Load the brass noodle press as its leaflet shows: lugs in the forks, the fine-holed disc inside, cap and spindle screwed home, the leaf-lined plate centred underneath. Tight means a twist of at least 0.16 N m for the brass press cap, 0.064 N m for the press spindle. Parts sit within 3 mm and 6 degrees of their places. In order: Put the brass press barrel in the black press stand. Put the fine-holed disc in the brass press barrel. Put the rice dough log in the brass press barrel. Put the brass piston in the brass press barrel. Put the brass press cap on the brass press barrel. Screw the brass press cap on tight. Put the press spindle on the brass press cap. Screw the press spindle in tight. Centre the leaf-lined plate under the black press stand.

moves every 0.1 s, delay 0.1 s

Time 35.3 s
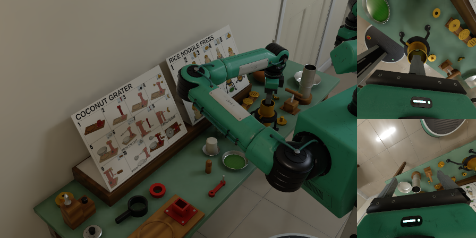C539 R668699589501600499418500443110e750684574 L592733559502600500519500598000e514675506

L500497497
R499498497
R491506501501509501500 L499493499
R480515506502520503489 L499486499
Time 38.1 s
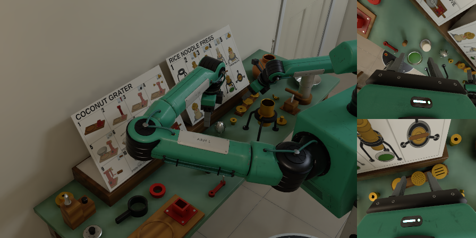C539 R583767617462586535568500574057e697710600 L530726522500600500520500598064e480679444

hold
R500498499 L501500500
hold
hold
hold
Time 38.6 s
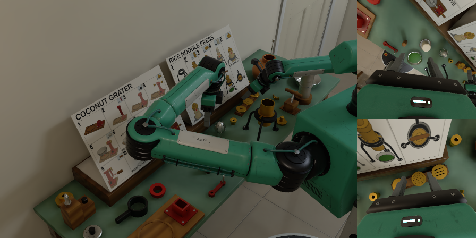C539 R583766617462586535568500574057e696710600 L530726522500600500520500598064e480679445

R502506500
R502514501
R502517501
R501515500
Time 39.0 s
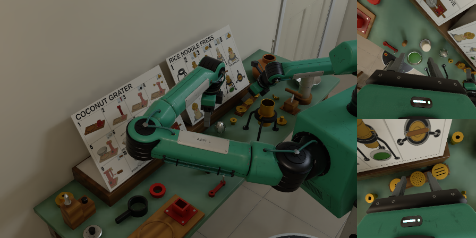C539 R583771617462586535568500573057e697712599 L530726522500600500520500598064e480679445

R500508500
hold
R501500499
R501499499500500500488
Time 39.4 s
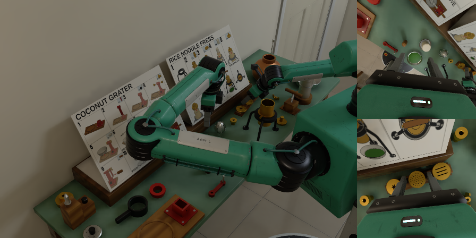C539 R583774617462586535568500574057e696713599 L530726522500600500520500598064e480679445

R501499499
hold
hold
hold
R501499499500500500497
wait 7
R502493498
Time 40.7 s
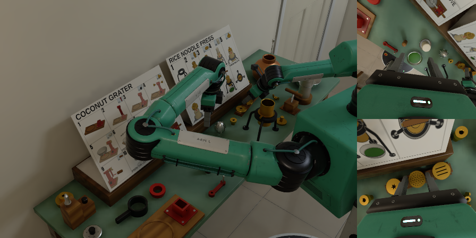C539 R584774617462586535568500574048e697713599 L530726522500600500520500598064e480679445

R503486496
R504477494500495499500
R506471492499489497500e507481502
R508462486499484496500
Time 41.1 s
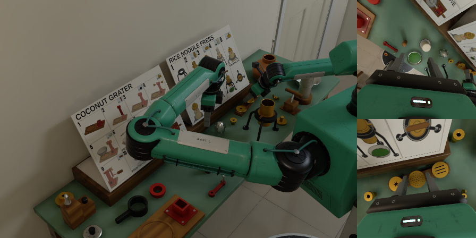C539 R585767615461586532564500577048e699708599 L530726522500600500520500598064e480679445

R508457478498481496500
R507456472498480497500
R506458468498479498500
R506461464498479499500
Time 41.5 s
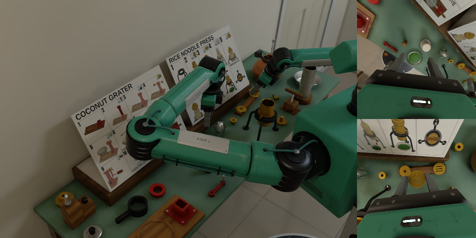C539 R588749606459589519540499592048e704700599 L530726522500600500520500598064e480679445

R505462460499478499500
R504465457499478500500e502485500 Le500500501
R504467456499479501500e501486501
R504470453499479502500e499491501
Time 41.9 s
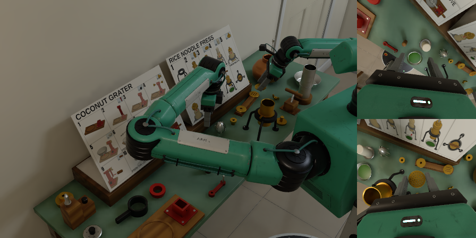C539 R590734589455589504509500600048e706693599 L530726522500600500520500598064e480679445

R504474451499479502500e497493500
R503482449499478503500
R502492449499479504500
R501505460499485504500
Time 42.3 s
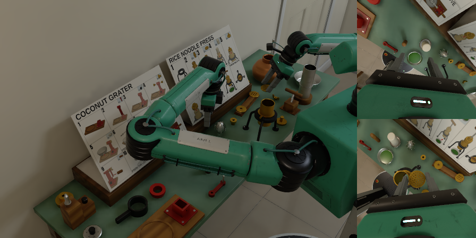C539 R591725568453588489477500597048e705692599 L530726522500600500520500598064e480679445

R501514473499491503500
R501511487499496501500
R501504495
hold
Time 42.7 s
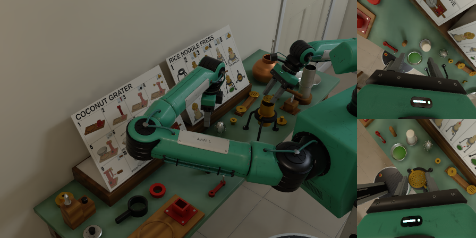C539 R592729559452586482466501594048e704695600 L530726522500600500520500598064e480679445

hold
R501502500
R500505501
R500507501
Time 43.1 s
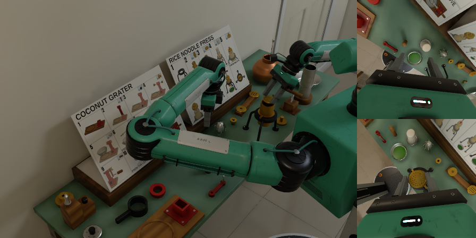C539 R592730559452586482466501594048e704695600 L530726522500600500520500598064e480679445

R500506500
hold
R501500499
hold
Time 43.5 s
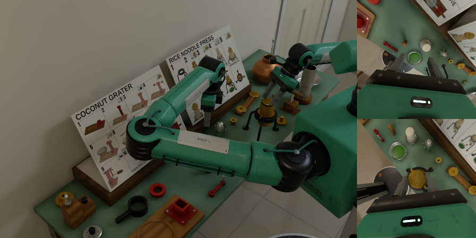C539 R591732559452586482466501594048e704696599 L530726522500600500520500598064e480679445

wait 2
R500500500
hold
R500500500
hold
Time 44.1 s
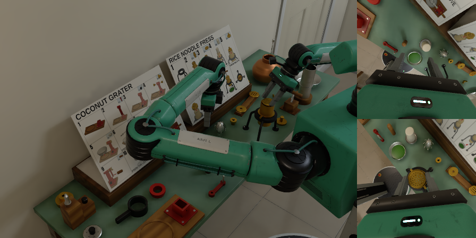C539 R591732559452586482466501594048e704697599 L530726522500600500520500598064e480679445

hold
hold
hold
R500499499500500501514
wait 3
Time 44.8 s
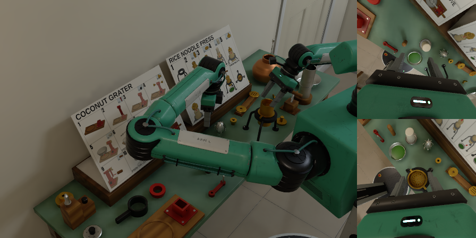C539 R591732559451586482466500594062e705697599 L530726522500600500520500598064e480679445

hold
hold
R501494499 L503510505
R502488500501500499500 L506524510
R508486508502500497500 L508537515500499500500e502513520
